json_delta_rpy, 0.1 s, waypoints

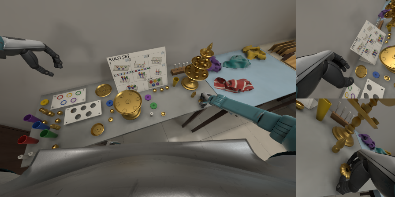R 457 -440 -4, 0 1 -100, 96 -26 0, 23, tips 16 20 106, 17 74 107, 6 44 71. L 410 349 413, 0 0 -100, -98 20 0, 30, tips 15 -25 124, 24 -69 125, 6 -69 126. Base. Head -3 59. Camera 95 -3 681, 52 -3 -85, -5 -100 0

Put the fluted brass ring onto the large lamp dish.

{"right": {"position": {"x": 0.0, "y": 0.0, "z": 4.0}, "rotation": {"roll": -0.5, "pitch": 0.3, "yaw": 0.4}, "grip": 0.09, "thumb": {"thumb_x": 0.9, "thumb_y": 9.0, "thumb_z": -1.6}, "index": {"index_x": 1.4, "index_y": -9.4, "index_z": -2.5}, "middle": {"middle_x": 0.0, "middle_y": 0.0, "middle_z": -4.1}}, "left": {"position": {"x": -0.1, "y": -0.6, "z": -0.6}, "thumb": {"thumb_x": 0.1, "thumb_y": 0.2, "thumb_z": 0.0}, "index": {"index_x": 0.0, "index_y": -0.1, "index_z": 0.0}, "middle": {"middle_x": 0.0, "middle_y": 0.1, "middle_z": 0.0}}, "base": {"forward": 0.0, "left": 0.2, "turn_left": 0.0}}
